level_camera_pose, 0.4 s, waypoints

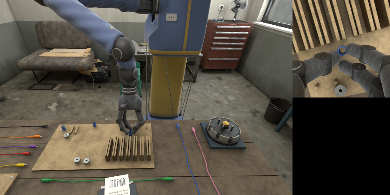R -61 521 493, 2 96 -27, -95 11 30, 1, tips 0 -12 176, 15 16 178, -15 6 176. Base. Camera 579, 1 57 82, 100 -1 0
R485630373502596473405511530001t500500500i500500500m500500500 B500500500

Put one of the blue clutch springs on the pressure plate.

R499619377502596474405511530000t500505498i500492497
